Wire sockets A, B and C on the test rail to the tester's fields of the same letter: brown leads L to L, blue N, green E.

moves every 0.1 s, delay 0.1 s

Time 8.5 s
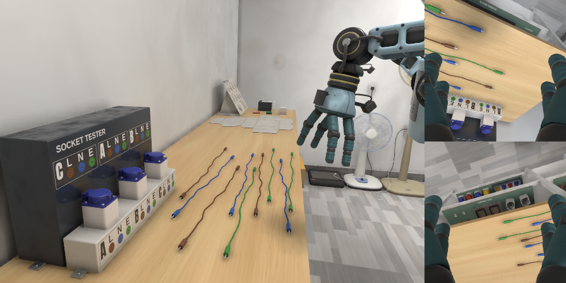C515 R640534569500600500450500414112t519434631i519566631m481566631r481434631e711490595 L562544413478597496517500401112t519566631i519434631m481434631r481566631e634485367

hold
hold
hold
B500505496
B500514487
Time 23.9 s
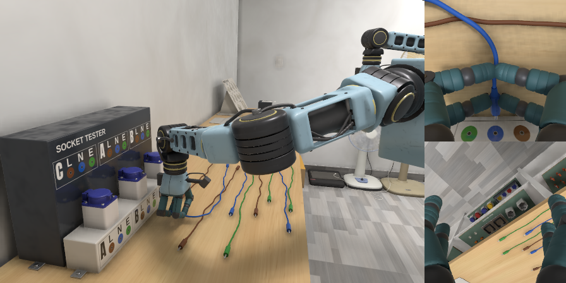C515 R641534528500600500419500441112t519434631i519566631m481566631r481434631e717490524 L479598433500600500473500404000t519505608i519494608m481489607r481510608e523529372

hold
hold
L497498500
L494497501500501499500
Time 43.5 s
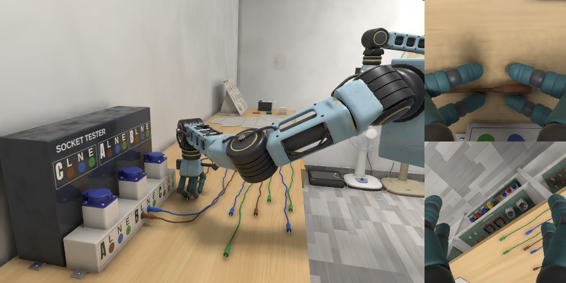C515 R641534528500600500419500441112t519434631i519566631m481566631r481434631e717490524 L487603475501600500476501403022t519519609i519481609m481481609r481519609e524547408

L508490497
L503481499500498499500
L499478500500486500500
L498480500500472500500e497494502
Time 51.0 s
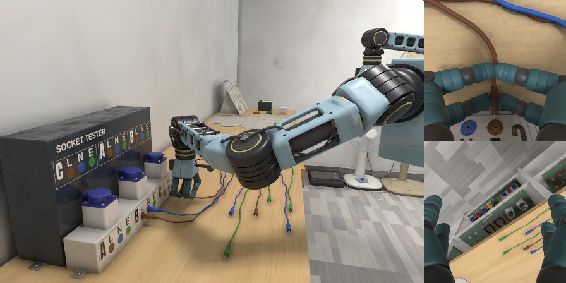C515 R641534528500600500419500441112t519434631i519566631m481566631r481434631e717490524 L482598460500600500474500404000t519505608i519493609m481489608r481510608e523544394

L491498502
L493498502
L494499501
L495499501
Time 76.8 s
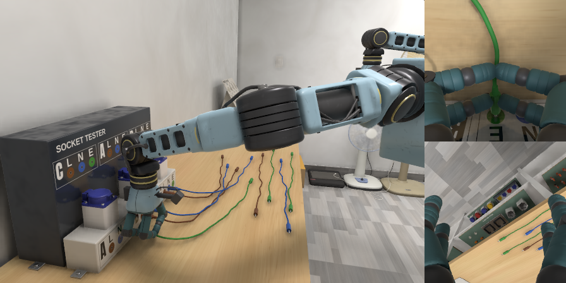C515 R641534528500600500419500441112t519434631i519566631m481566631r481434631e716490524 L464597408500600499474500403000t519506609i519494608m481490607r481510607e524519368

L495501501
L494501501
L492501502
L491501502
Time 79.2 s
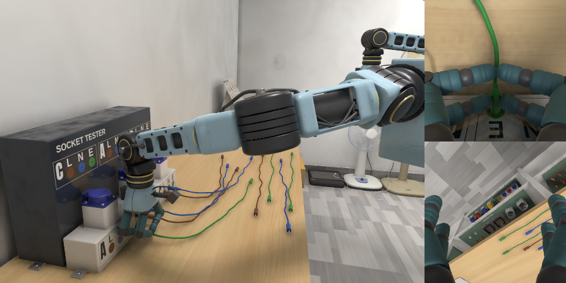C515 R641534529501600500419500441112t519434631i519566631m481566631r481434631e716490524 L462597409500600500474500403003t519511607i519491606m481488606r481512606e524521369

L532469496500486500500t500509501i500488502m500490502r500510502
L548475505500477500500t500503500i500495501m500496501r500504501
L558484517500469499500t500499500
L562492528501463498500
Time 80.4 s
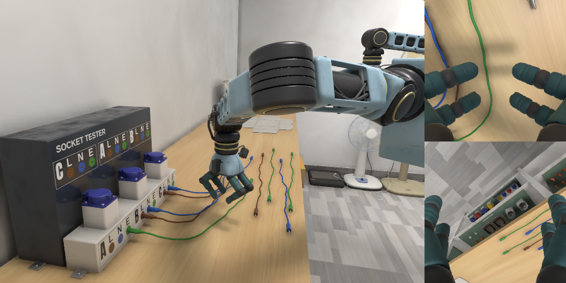C515 R641534528500600500419500441112t519434631i519566631m481566631r481434631e716490524 L513586435501600500580500440030t519523609i519477609m481477609r481523609e527504363

L549499534501469500500
L540499528501477500500
L531499522501484500500
L519499513501491500500
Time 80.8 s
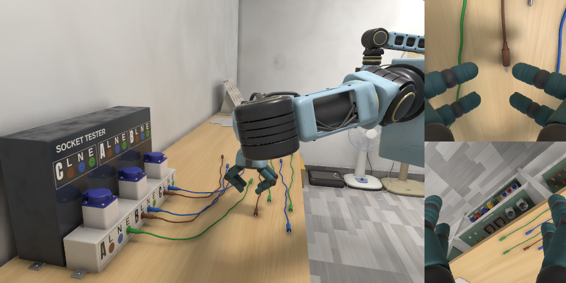C515 R641534528500600500419500441112t519434631i519566631m481566631r481434631e717490524 L530586447501600501596500472030t519523609i519477609m481477609r481523609e524523369

L510499506
hold
hold
hold
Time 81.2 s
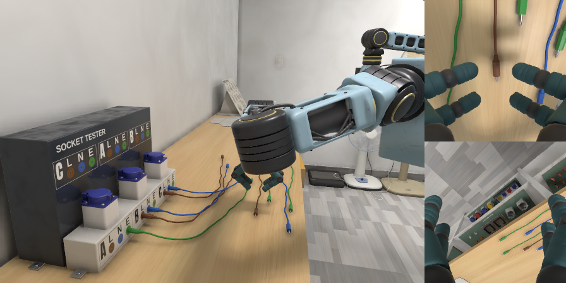C515 R641534528500600500419500441112t519434631i519566631m481566631r481434631e717490524 L533585450500600502597500477030t519523609i519477609m481477609r481523609e523529373

L501510500500499500500t500495500i500505500m500505500r500495500
L501520502500497500500
L502529503500496500500t500495500i500505500m500505500r500495500
L502532503500496500500t500499500i500501500m500501500r500499500
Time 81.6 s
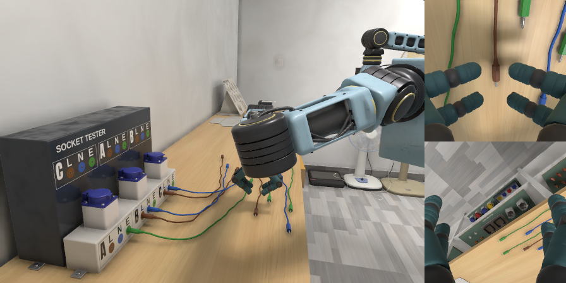C515 R641534528500600500419500441112t519434631i519566631m481566631r481434631e717490524 L533590450500600502598500479022t519519609i519480609m481480609r481520609e524531373

L502532502t500496498i500507497m500506497r500494497
L501528501t500499500i500501500m500501500r500499500
L501522500t500496498i500507497m500507497r500494497
L501515499t500501501i500499501m500499501r500501501
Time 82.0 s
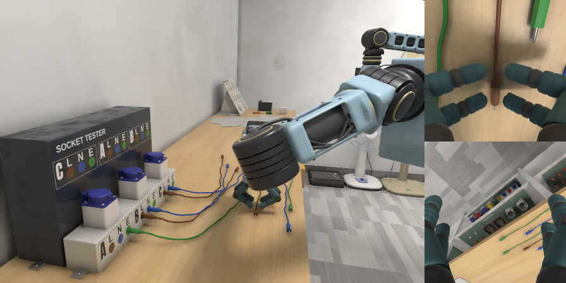C515 R641534528500600500419500441112t519434631i519566631m481566631r481434631e717490524 L534601451501600501598500482016t519516608i519484608m481484608r481516608e525537375

L501508499m500499501r500500501
hold
Lt500501501r500501502
Lm500498502r500502502
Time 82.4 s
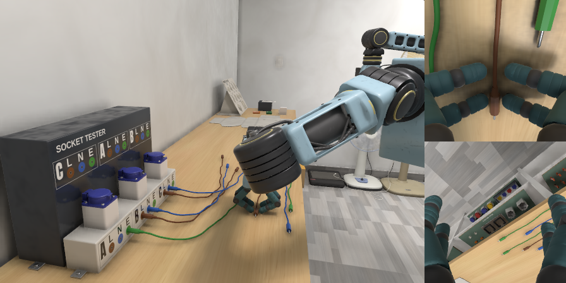C515 R641534528500600500419500441112t519434631i519566631m481566631r481434631e717490524 L534603451500600502598500482015t519516608i519484608m481485608r481515608e525538375

hold
L500502499t500496501i500504501m500503502r500497502
hold
Lt500496501m500504501r500496501
Lt500495500i500505500m500504501r500496501
Lt500495500i500505500m500499501r500501501
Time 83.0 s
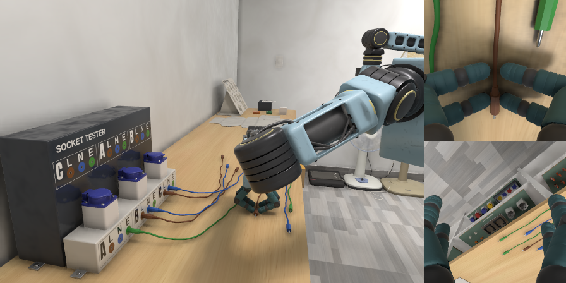C515 R641534528500600500419500441112t519434631i519566631m481566631r481434631e717490524 L534603451500600502598500482008t519512609i519488609m481488608r481512608e525538375

Lt500495500i500505500
L500502500t500495500i500505500
Lt500495500i500505500
Lt500495500
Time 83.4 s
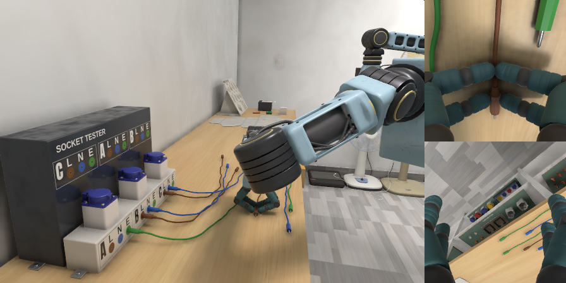C515 R641534528500600500419500441112t519434631i519566631m481566631r481434631e716490524 L534603451500600501598500482000t519507609i519492609m481487608r481513608e525538375

Lt500499499i500503498m500502499r500498499
Lt500495496i500508494m500508495r500492495
Lt500492493i500513489m500513491r500487491
L501502499t500491492i500514488m500514490r500487490
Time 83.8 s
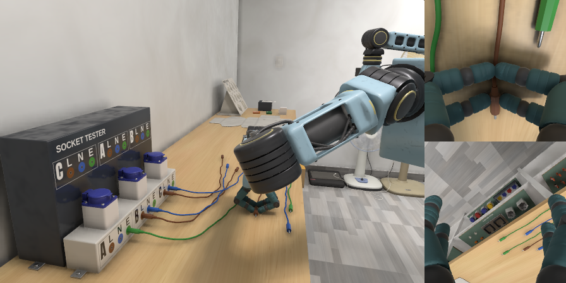C515 R641534528500600500419500441112t519434631i519566631m481566631r481434631e716490524 L534603451500600502598500482000t519506609i519493609m481488608r481511608e525538375

Lt500491493i500514489r500488491
Lm500512491
Lm500512492
hold
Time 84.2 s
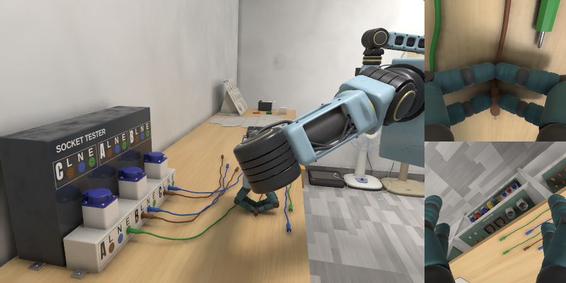C515 R641534528500600500419500441112t519434631i519566631m481566631r481434631e717490524 L534603451500600502598500482000t519506608i519493608m481490607r481510607e525538375

Li500513490
L500498499
L498491497
L495483493500501500500
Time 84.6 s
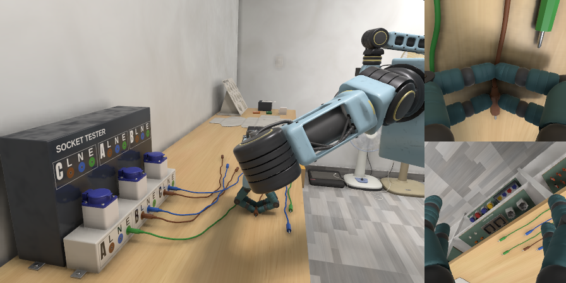C515 R641534529500600500419500441112t519434631i519566631m481566631r481434631e717490524 L534603451500600502598500482000t519505608i519494608m481490607r481510607e525538375

L485479483500506500500
L475479472500513500500
L464483461500523500500
L457487454500530500500
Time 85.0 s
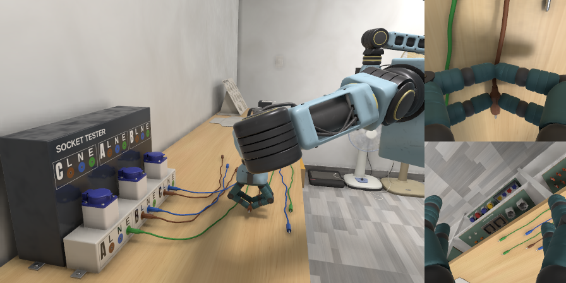C515 R641534528500600500419500441112t519434631i519566631m481566631r481434631e717490524 L528596445501600502596500472000t519505608i519494608m481490608r481511607e524528370

L453491451499536500500
L452492450499539500500
L452493451499541501500
L453493451500542501500
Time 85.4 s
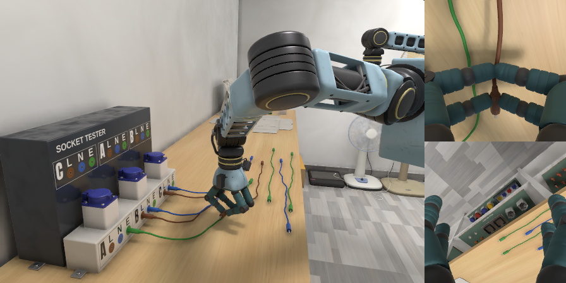C515 R641534528500600500419500441112t519434631i519566631m481566631r481434631e717490524 L511593428501600501575499434000t519505608i519494608m481490608r481511607e527502364

L454493452500542501500
L454493451500542501500
L454495451499542501500
L453498450499542501500
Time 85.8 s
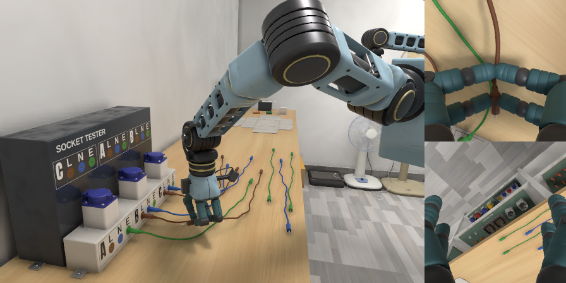C515 R641534528500600500419500441112t519434631i519566631m481566631r481434631e717490524 L494591411501600501534501406000t519505608i519494608m481490608r481511607e532492362

L454503451499540501500
L455508453499536501500
L459513462499529501500
L464516473500522501500
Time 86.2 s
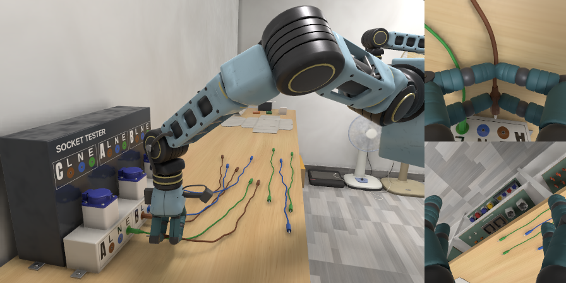C515 R641534528500600500419500441112t519434631i519566631m481566631r481434631e717490524 L478592394501600501489501401000t519506609i519494608m481490608r481511607e532495360

L472515486500514501500
L480513495
L489508500
hold
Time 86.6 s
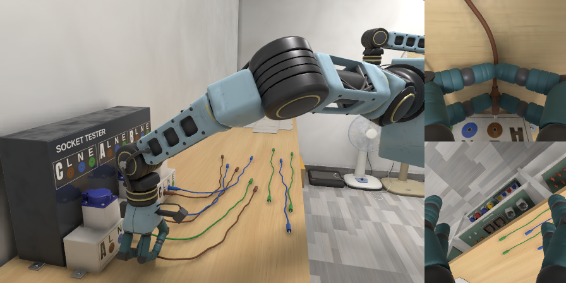C515 R641534528500600500419500441112t519434631i519566631m481566631r481434631e717490524 L468598389500600501473501404000t519506609i519494608m481490608r481511607e529504361

hold
hold
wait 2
L501499501
hold
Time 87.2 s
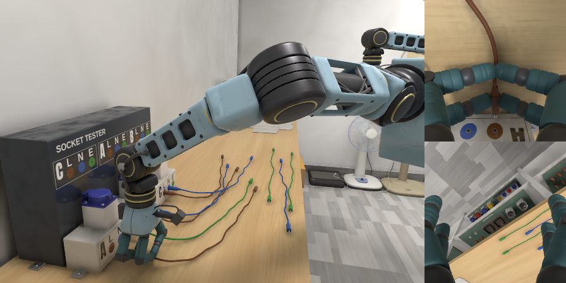C515 R641534528500600500419500441112t519434631i519566631m481566631r481434631e717490524 L467598389500600501473501404000t519506609i519494608m481490608r481511607e528506362

hold
hold
L497498502499499500500
L493497503499498500500
L489497504
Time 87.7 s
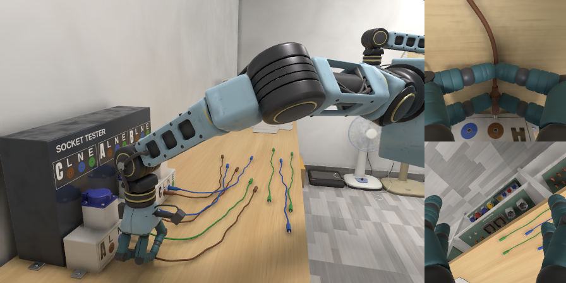C515 R641534528500600500419500441112t519434631i519566631m481566631r481434631e717490524 L467598389500600500473500404000t519506609i519494608m481490608r481511607e528506362

L489497504
L491498503500499501500
L493499502
L495499501
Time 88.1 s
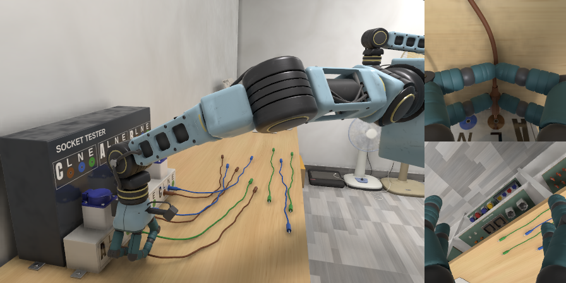C515 R641534528500600500419500441112t519434631i519566631m481566631r481434631e717490524 L463597391500600500475500403000t519506609i519494608m481490608r481511607e527510363

L496499501
L496499501
L496499501
hold
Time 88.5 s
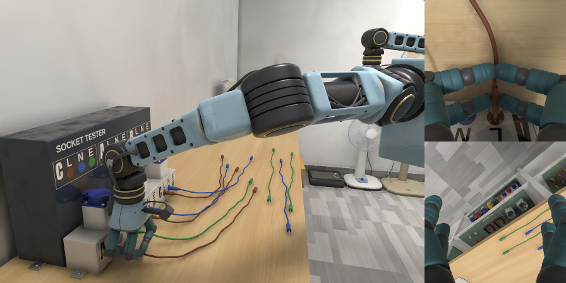C515 R641534528500600500419500441112t519434631i519566631m481566631r481434631e717490524 L461598391500600500476500403000t519506609i519494608m481490608r481511607e526512364

hold
hold
Lt500490491i500515487m500514489r500486489
Lt500486486i500520479m500519481r500480481
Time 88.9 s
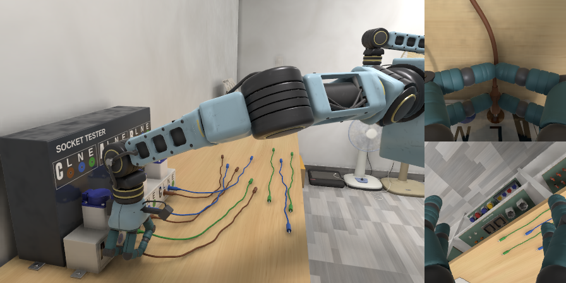C515 R641534528500600500419500441112t519434631i519566631m481566631r481434631e716490524 L460597391499600500476500403000t519506609i519494608m481490608r481511607e526513364

L498500500t500485485i500521477m500520480r500480480
L497500501r500480480
L495501501i500521478m500519481r500480481
L494501502t500486487i500520479m500518483r500482483
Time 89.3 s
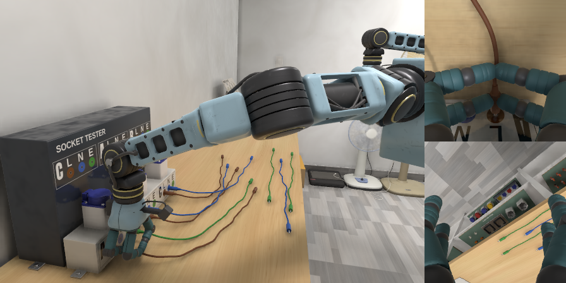C515 R641534528500600500419500441112t519434631i519566631m481566631r481434631e716490524 L460597391499600500476500403000t519506609i519494608m481491607r481509607e526513365

L494501502t500485486m500518482r500481482
L493501502i500521478m500519482
L492502502m500519481r500481481
L491502502
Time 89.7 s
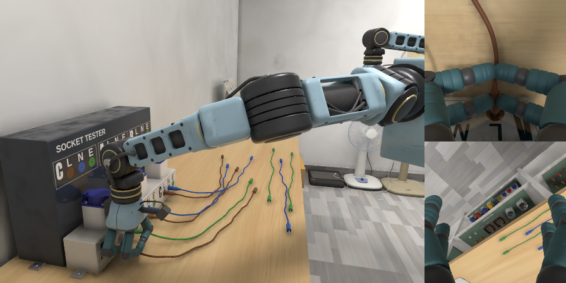C515 R642534528500600500419500441112t519434631i519566631m481566631r481434631e716490524 L459598391499600500476500403000t519506609i519494608m481491607r481509607e525516365

L491502503
hold
L494502502
hold
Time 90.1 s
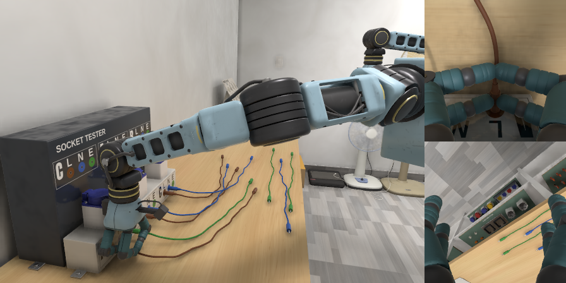C515 R642534528500600500419500441112t519434631i519566631m481566631r481434631e716490524 L458597392499600500476499403000t519506609i519494608m481491607r481509607e525517366

L498502501i500521477
L502501500
L504501500
L505501500
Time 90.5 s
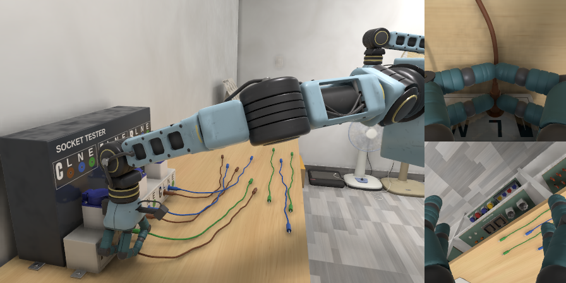C515 R642534528500600500419500441112t519434631i519566631m481566631r481434631e716490524 L458597392499600500476500403000t519506609i519494608m481491607r481509607e525516366

L503501500
L500502501t500485485
L499502502
hold
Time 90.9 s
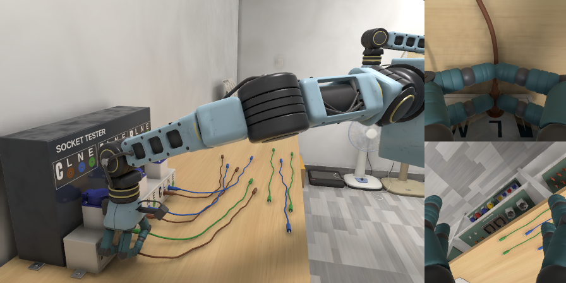C515 R641534528500600500419500441112t519434631i519566631m481566631r481434631e716490524 L458597392499600500476500403000t519506609i519494608m481491607r481509607e525515366

hold
hold
hold
hold
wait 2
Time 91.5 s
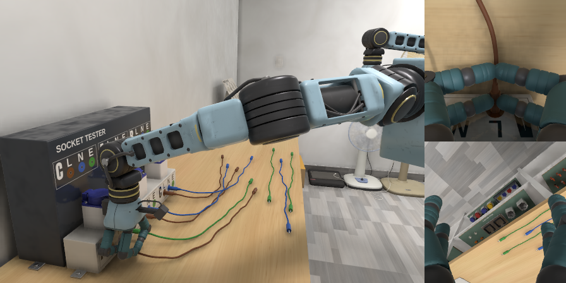C515 R641534528500600500419500441112t519434631i519566631m481566631r481434631e716490524 L458597392499600500476500403000t519506609i519494608m481491607r481509607e525516366

hold
hold
hold
hold
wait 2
